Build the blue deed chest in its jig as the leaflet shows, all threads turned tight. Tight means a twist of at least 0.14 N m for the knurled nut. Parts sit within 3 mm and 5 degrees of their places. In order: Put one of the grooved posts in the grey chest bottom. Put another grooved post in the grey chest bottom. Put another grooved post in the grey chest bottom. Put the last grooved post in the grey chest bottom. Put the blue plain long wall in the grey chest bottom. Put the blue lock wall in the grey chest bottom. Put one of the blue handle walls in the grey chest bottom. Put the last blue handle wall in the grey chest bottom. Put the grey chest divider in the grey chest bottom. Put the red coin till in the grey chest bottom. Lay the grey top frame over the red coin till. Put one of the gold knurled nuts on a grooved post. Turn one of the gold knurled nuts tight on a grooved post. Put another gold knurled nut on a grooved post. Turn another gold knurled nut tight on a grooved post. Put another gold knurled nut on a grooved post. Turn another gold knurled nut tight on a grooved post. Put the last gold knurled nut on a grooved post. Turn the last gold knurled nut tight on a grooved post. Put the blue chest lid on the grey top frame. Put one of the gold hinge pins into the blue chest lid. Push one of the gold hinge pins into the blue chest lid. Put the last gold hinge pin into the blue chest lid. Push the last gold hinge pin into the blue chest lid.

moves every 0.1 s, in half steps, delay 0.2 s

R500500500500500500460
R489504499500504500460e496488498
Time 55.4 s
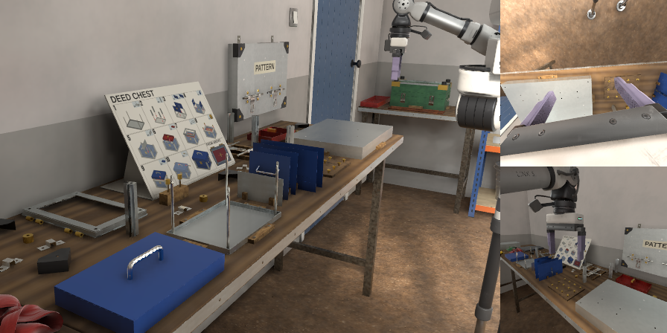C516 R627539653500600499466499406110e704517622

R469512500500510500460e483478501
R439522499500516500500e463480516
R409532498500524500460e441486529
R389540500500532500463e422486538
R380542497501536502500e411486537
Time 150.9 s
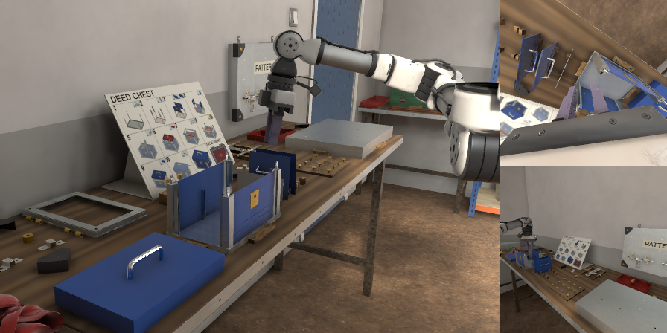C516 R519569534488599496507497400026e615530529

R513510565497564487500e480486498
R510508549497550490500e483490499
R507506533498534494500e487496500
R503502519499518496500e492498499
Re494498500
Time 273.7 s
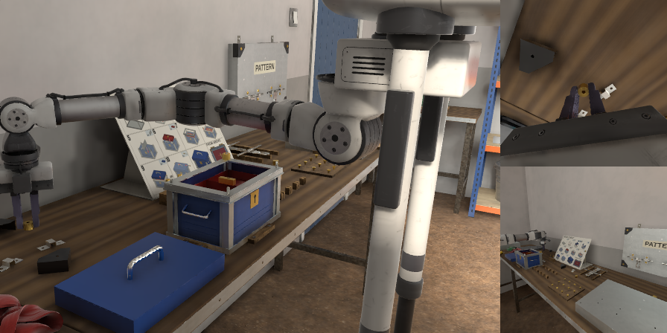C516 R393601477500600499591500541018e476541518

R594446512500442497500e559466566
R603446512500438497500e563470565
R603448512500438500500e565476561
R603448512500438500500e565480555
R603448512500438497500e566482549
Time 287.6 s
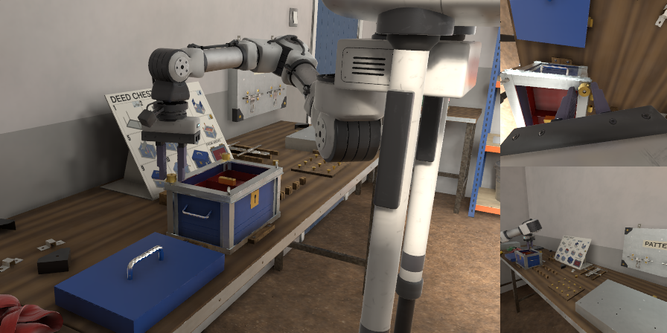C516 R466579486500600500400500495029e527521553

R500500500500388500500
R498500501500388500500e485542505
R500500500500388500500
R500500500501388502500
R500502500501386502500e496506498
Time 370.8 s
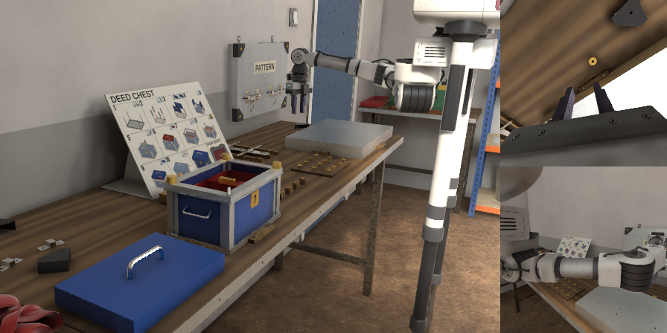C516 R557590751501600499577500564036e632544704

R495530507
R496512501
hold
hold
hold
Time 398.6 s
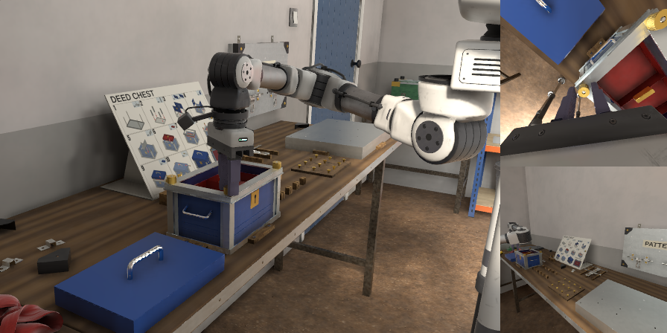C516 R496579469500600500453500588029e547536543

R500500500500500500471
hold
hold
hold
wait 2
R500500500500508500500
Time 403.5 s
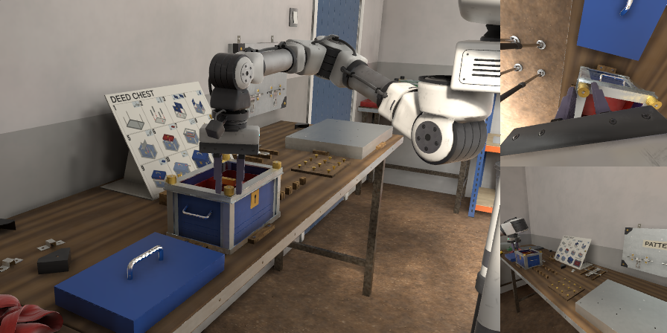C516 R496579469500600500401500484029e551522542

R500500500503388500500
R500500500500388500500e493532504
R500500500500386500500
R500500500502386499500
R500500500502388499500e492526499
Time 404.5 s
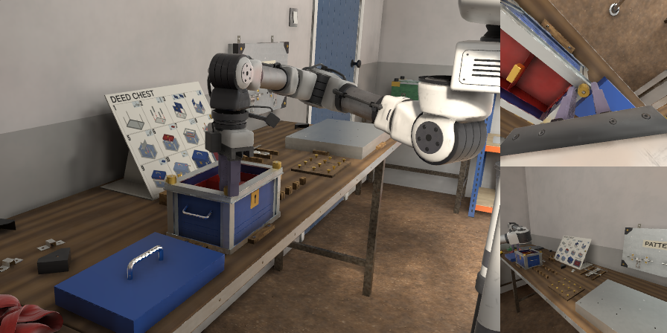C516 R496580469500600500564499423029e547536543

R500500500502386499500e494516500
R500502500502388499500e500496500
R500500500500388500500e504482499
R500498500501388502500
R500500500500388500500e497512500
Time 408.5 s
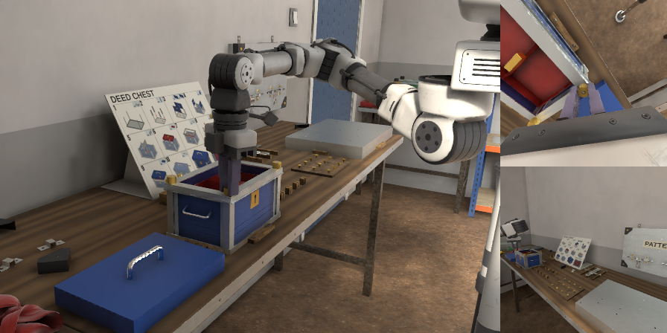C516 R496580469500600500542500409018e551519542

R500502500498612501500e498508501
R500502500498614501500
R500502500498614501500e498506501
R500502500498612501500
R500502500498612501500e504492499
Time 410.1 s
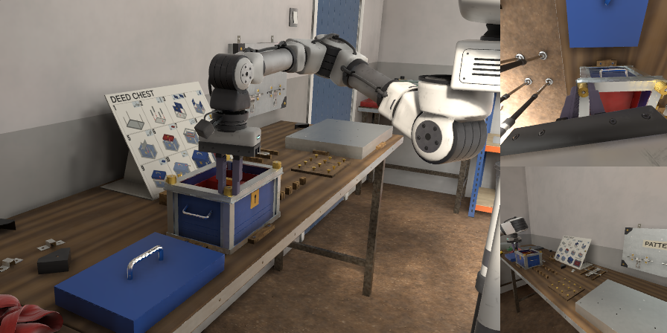C516 R496580469500600500404500530018e552517541

hold
hold
R500498500500474500500
R500498500500428500500e497520505
R500500500500396500500
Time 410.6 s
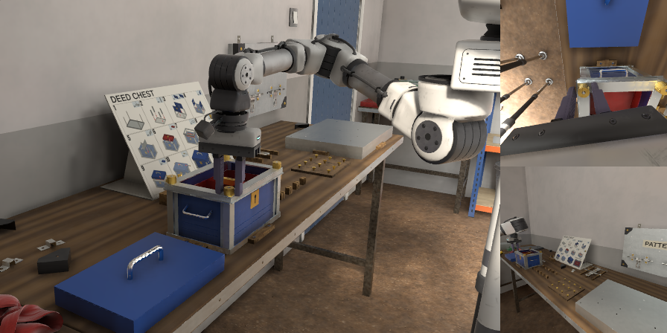C516 R497580469500600500404500527029e552518541

R500500500500386500500e491536508
R500500500500386500500
R499500498502386499500e490532503
R499502498502386499500
R500500500500386500500e491532502
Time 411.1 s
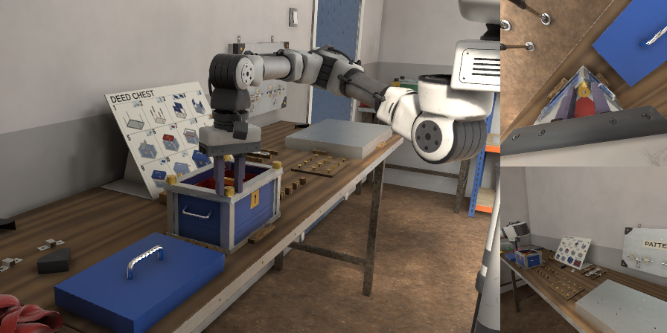C516 R497580469500600500423500436029e549527543

R501500502500386500500
R500500500501386502500e493526501
R499500498501386502500
R500500500502386499500e493520498
R500502500502386499500e496512498
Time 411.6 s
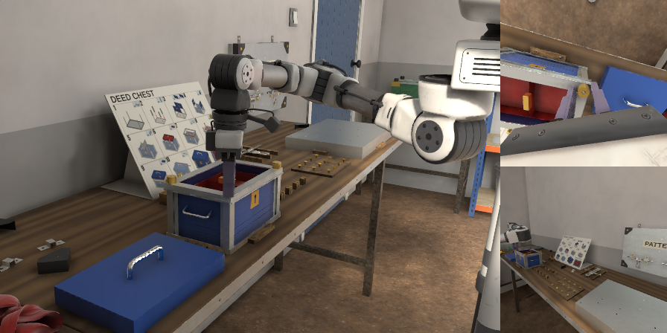C516 R496580469500600500520500402029e547535543

R500500500500386500500e503490500
R500500500500386500500
R500500500501386502500e497512500
R500500500501386502500e502490499
R500500500502386499500e503484500
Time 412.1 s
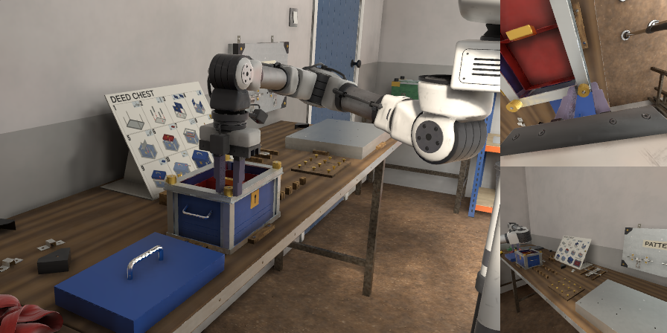C516 R497580469500600500595500470029e547537543

R501500502502386499500
R500500500500386500500e497516500
R500500500500386500500e503490500
R500500500501386502500e503488500
R500500500501412502500
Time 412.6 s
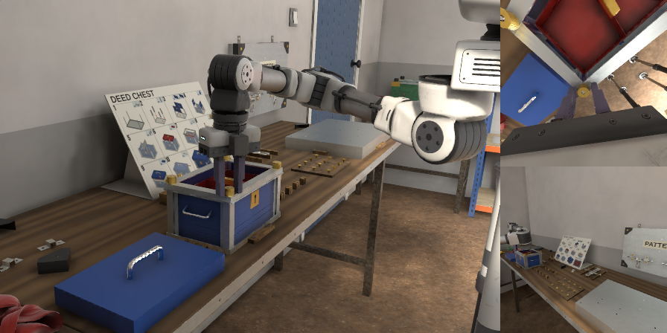C516 R496580469500600500572500569029e547536543

R500500500500456500500
hold
R500500500
hold
hold
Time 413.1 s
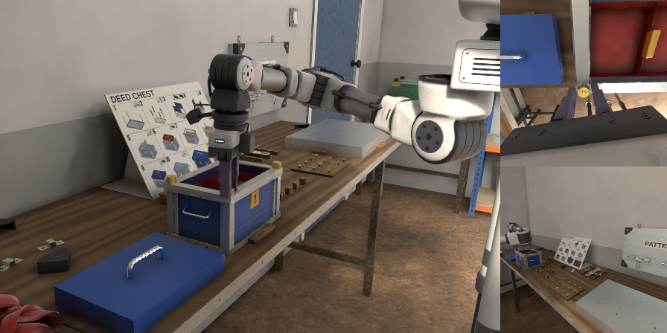C516 R497580469500600500529500596029e547537543

R500500500500500500471
hold
hold
hold
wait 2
R500500500500506500500
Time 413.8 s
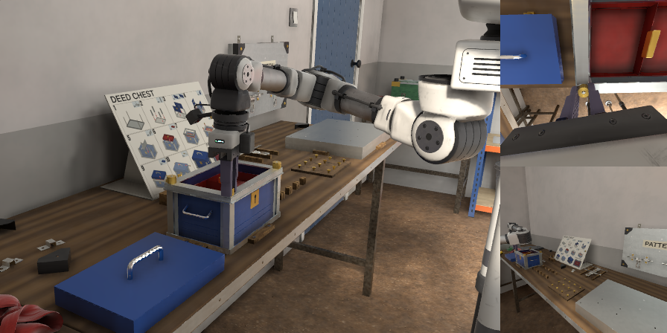C516 R496580469500600500529500596018e547537543

R500500500500540500500e503488500
R500500500500576500500
R500500500500590500500e506478500
R500500500500592500500e507472499
R500500500498594501500
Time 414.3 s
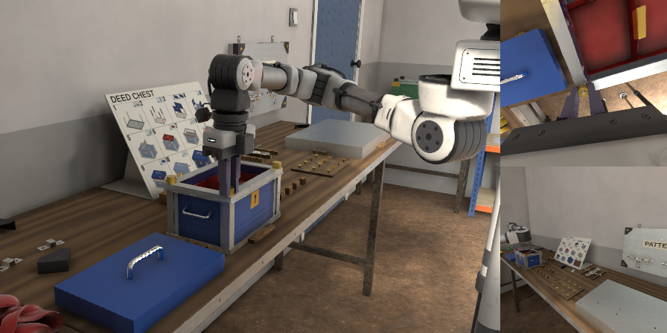C516 R496580469500600500568500573018e547534543

R500500500498594501500e507476499
R500500500498594501500
R500500500498592501500e509472498
R500500500498572501500
R500500500500552500500
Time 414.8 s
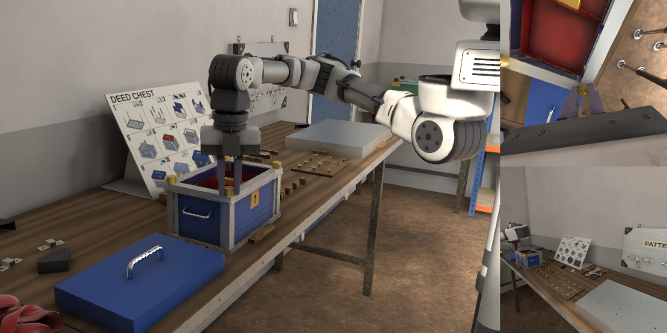C516 R496580469500600500600500494018e549527543

R500500500500544500500
R500500500500542500500e504486499
R500500500500540500500
R500500500498540501500
R500500500498540501500e504488499
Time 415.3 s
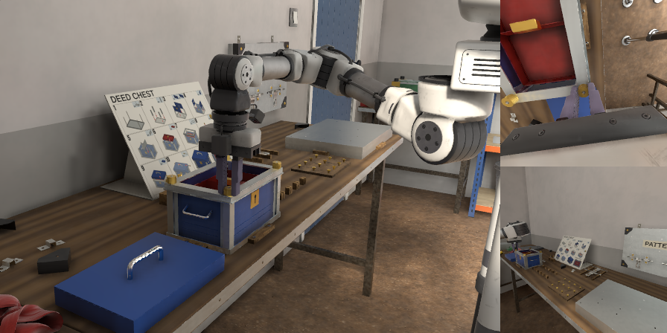C516 R496580469500600500588500452018e550523542

R500500500500542500500
R500500500500542500500
R500500500500540500500e505484496
R500500500500496500500
hold
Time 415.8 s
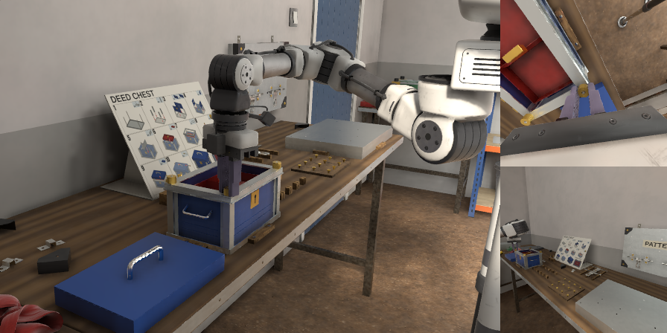C516 R496580469500600500564500423018e551520542

hold
hold
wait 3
R500500500500504500500
R500500500500510500500
R500500500500510500500
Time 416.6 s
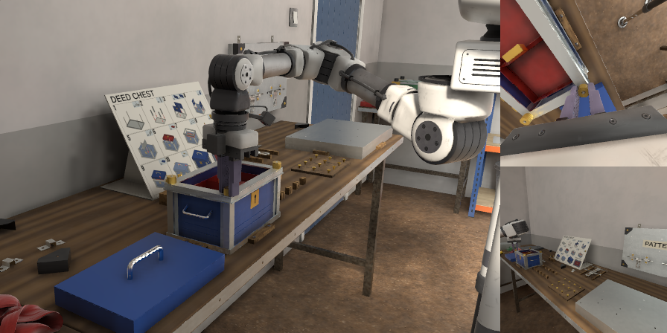C516 R496580469500600500570500428018e551521542

hold
hold
R500500500500502500518
hold
hold
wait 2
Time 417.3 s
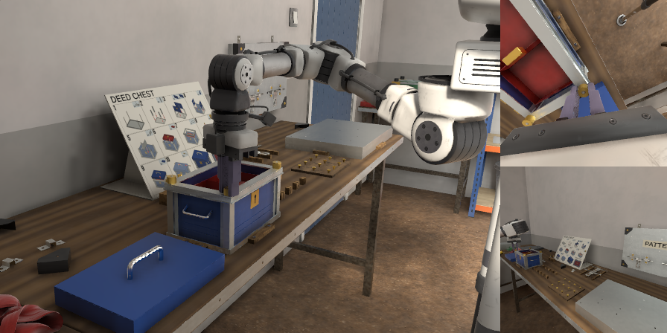C516 R496580469500600500567500426018e551521542

hold
R500498500
R500486500
R499474498
R492474494500496500500
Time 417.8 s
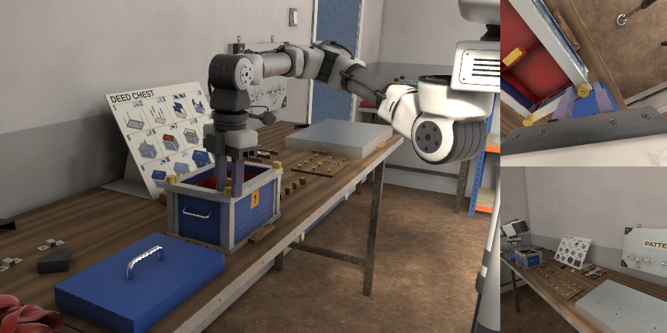C516 R496579469500600500566500425036e551520542

R481478484501492502500
R463484466501486502500
R443486449501478502500e442496450
R428490438501472502500e431496435
R425490433503470503500e431500428
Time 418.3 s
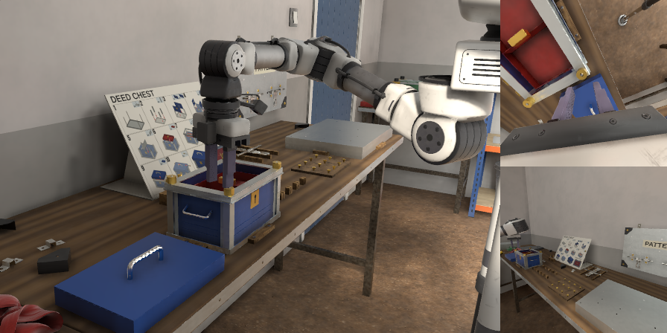C516 R489573462500600501574501433036e543519535

R433492439503472503500e440506433
R443496449501476502500e452510444
R459498464500484503500e468506459
R473500478500490503500
R487498490
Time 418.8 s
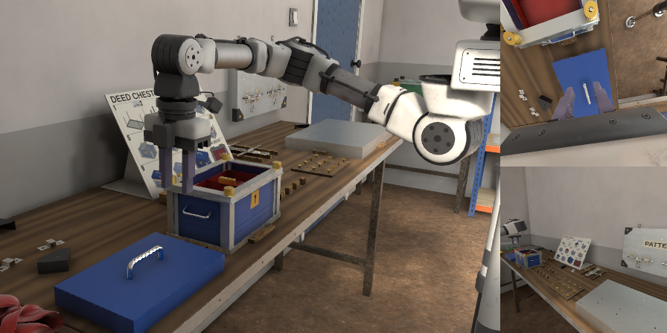C516 R472571447498600502587503452036e529520518

hold
R500500500
hold
R499502498500500500504
R494512490
R485528476
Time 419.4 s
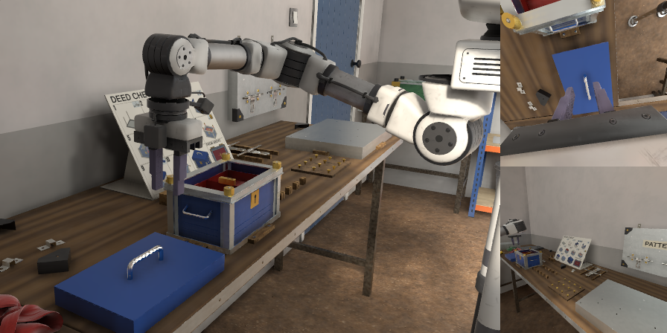C516 R471571446497600501588503453036e527520517

R475546461
R470558452500502500500
R472558455e471526457
R479550466500502500500e479520466
R489544481e487520482
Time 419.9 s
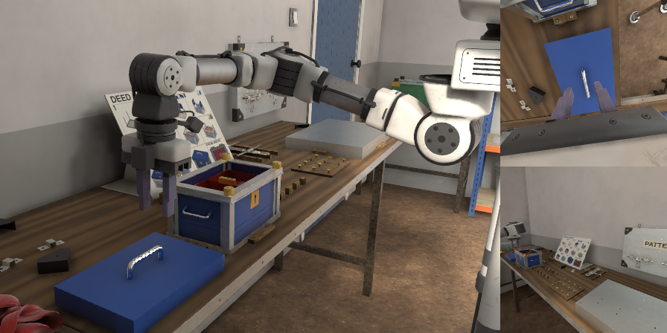C516 R465582437498600502588503453040e520527508

R496544493e493522495
R500546500e497520503
R500544500
R500536500
R500528500
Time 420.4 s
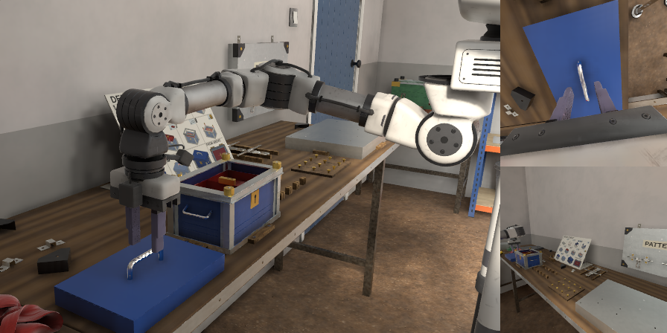C516 R463594434498600502588503452040e518532506

hold
R500504500
hold
hold
R500500500499500498460
hold
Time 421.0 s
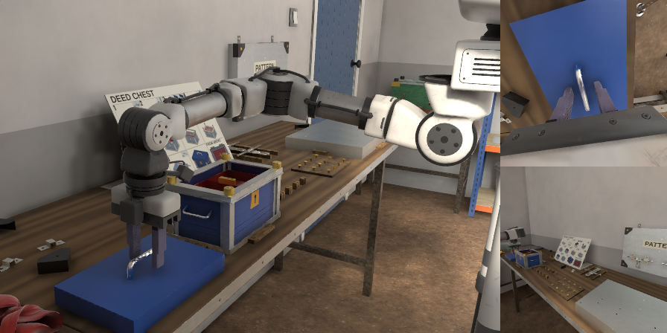C516 R463599434497600502588503452040e518534506

hold
hold
hold
hold
hold
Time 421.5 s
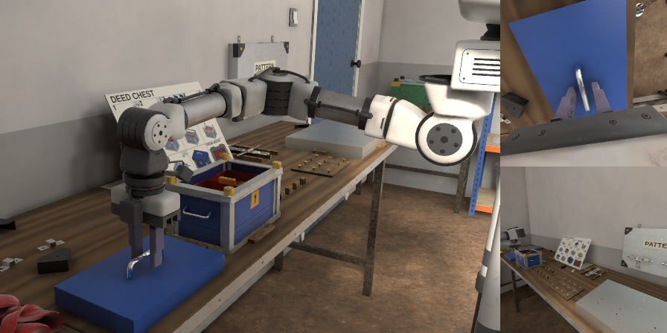C516 R463599434498600501588502452016e518535506

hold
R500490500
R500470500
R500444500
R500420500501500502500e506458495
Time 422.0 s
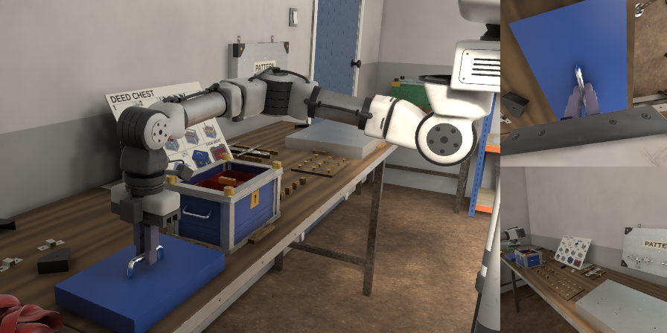C516 R463597434498600501588502452008e518534506

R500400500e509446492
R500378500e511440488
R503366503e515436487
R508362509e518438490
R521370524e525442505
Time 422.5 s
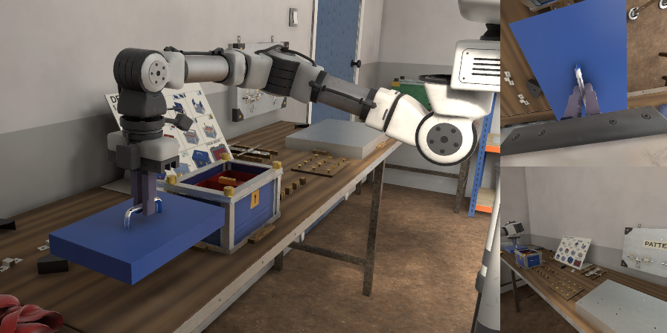C516 R463569434498600501588503452008e521520504

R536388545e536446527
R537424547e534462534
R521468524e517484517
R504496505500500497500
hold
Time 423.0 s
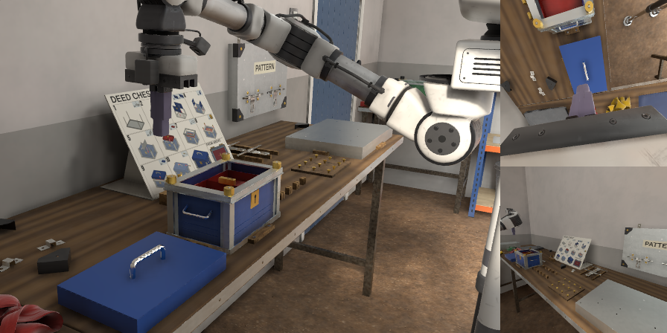C516 R470544442497600501588503452000e528508509

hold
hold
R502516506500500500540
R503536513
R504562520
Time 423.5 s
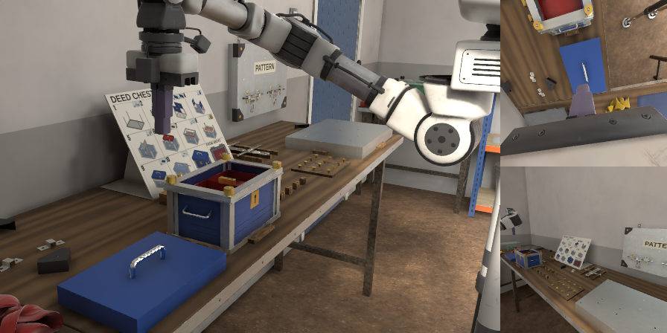C516 R470545442498600501588502452000e528509509

R507580523e506532537
R506586519e504532533
R503578513e501534526
R501558504e499524514
R500538500e499516508
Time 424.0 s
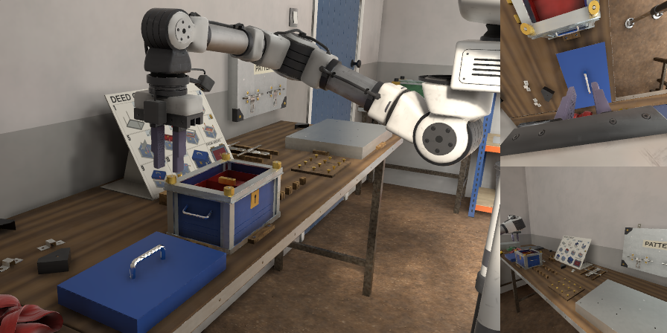C516 R471565447498600502588502452040e528518517

R500516500
hold
R500500500
hold
R499502498
R492514488
R486528475
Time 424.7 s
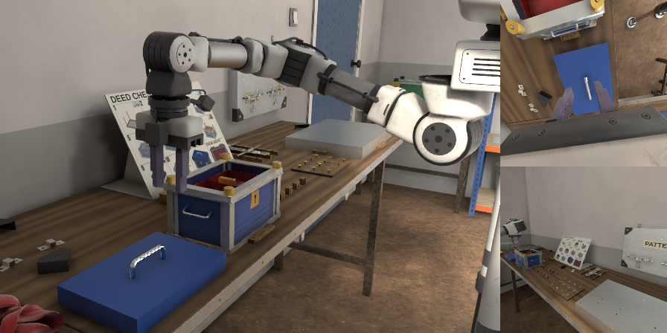C516 R471570447498600502588502452040e528520518

R476546460498500501500
R470560449
R473560452e471530459
R480552464e479518466
R489544481e487518482
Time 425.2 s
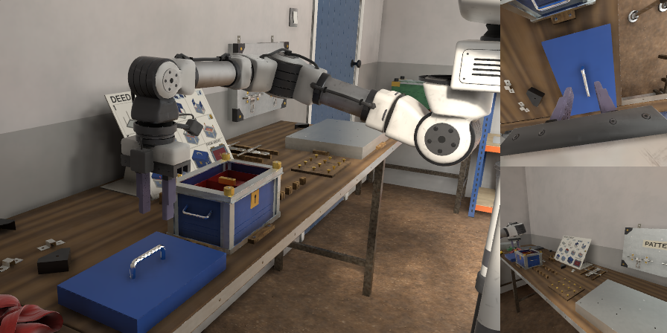C516 R465583437498600501588502452040e521527509

R496544493
R499546498
R500546500
R500538500
R500528500
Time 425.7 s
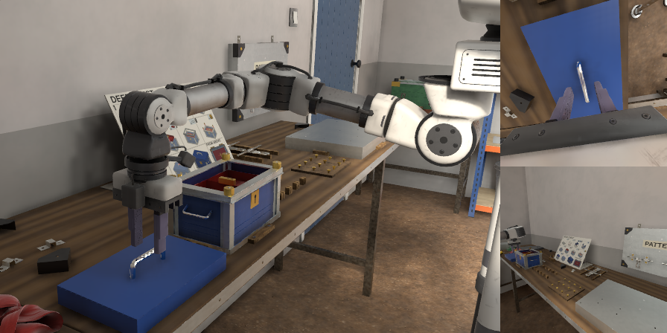C516 R464596434498600501588502452040e519533507

R500514500
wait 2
R500498500500500500460
hold
R500500500
hold
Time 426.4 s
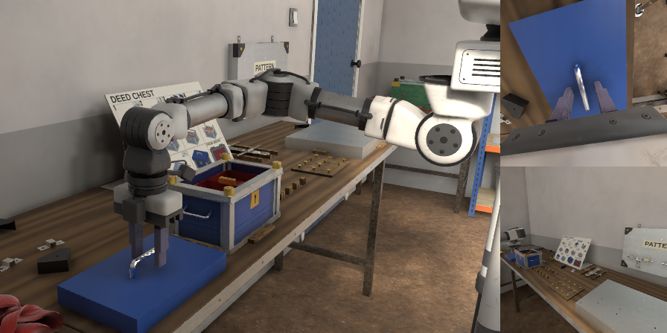C516 R464599434498600501588502452040e518535507

hold
hold
R500498500
R500480500
R500458500e503474497
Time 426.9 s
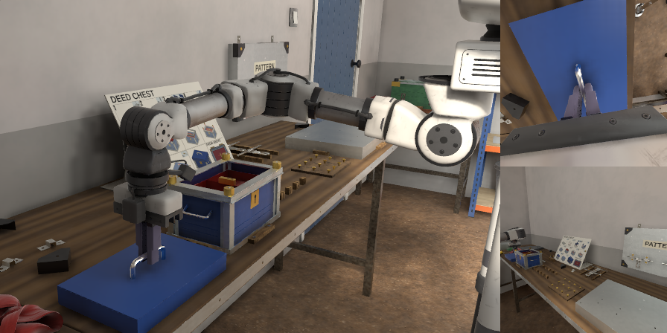C516 R463599434498600501588502452008e518535507

R500432500e506462498
R500412500e506454492
R500390500e509450492
R500372500e511440485
R505364506e517436489
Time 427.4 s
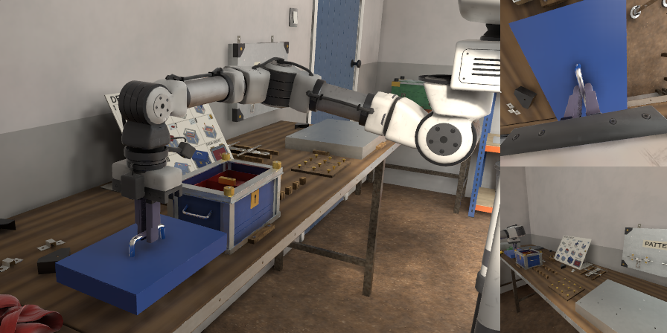C516 R464584434498600501588502452008e520526506

R513366515e522438495
R529374533e531442515
R547390552e542448537
R566422575e556462568
R578456591e568478589
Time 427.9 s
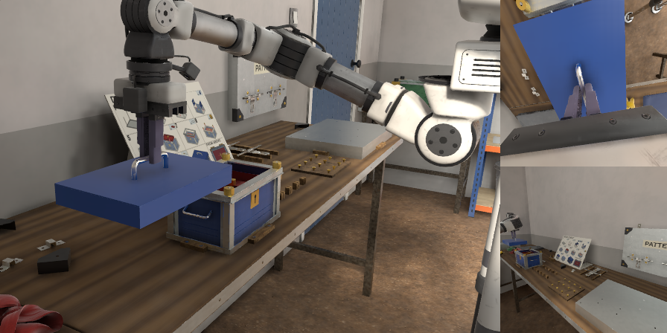C516 R468549439498600501588502452008e527510508

R584490602e577498603
R587514602500500497500e583514603
R588528601e587526599
R587536602e593534594
R586538600499500498500e601538588
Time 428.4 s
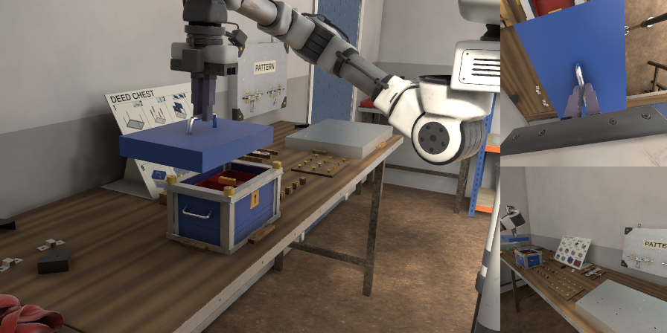C516 R490543465498600501588502453008e548510535

R587538599e607544580
R587536599e618538568
R586536598e633520552
R577532587e623520537
R564528572500500497500e606514523
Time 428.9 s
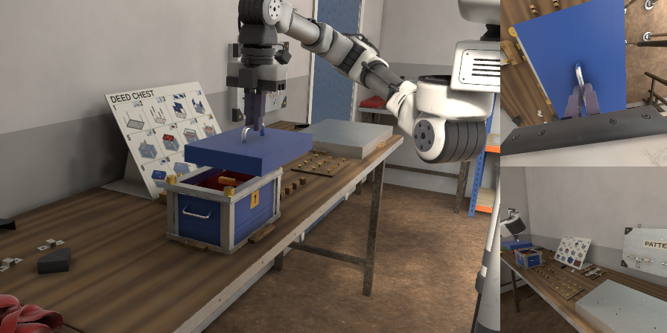C516 R512553492498600500588502453008e580519554

R544520552e583496508
R529512533e558494503
R514504517e528500502
R505500506e508502501
Re501500502
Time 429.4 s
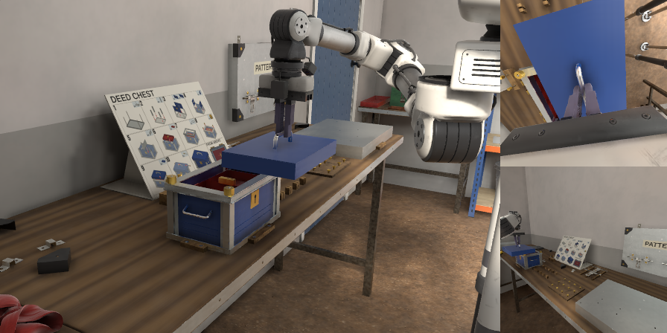C516 R526559507499600500588501453008e599520557

hold
R496498498
R480496496
R461494494
R436492489
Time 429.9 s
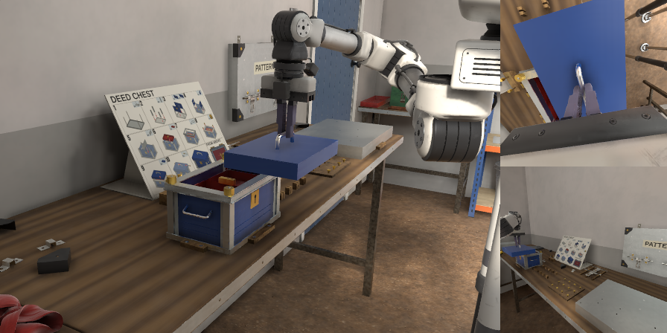C516 R525559507500600500588500453008e597520557

R413490485e419480482
R402490484500500500500e411480476
R405492484500500500500e414486473
R422498485e430494476
R444508490e450500482
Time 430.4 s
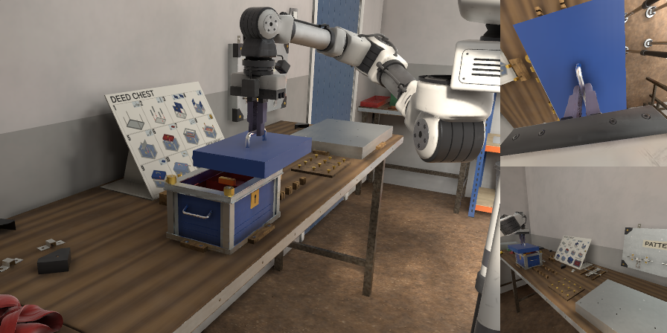C516 R504558503501600500588500453008e576516552

R469518495e474508494
R490524498e490512501
R500516500e500508503
Re500502500
hold
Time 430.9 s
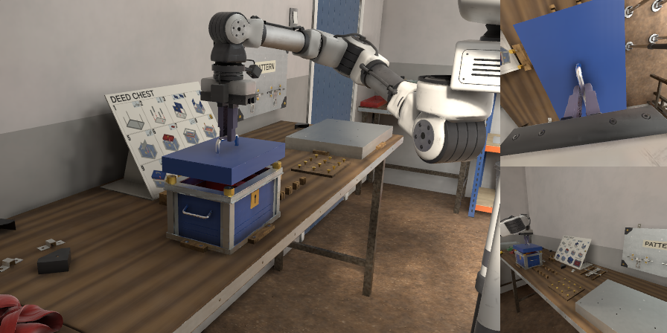C516 R494562501500600500588500453008e569518551

hold
R500500500
R500504500499500498500
R502508499
R502510499
R500510500
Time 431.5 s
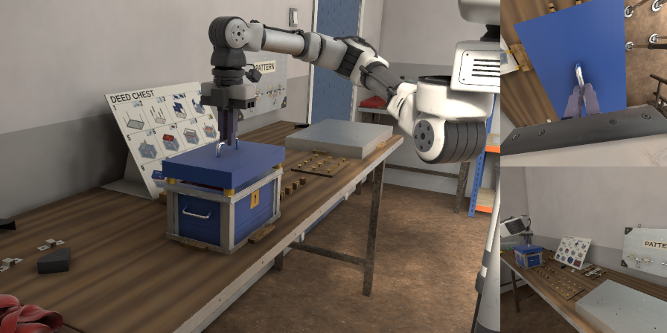C516 R494563501501600499588499453008e569519551

R500508500
R500508500
R500508500
R500508500
R500508500
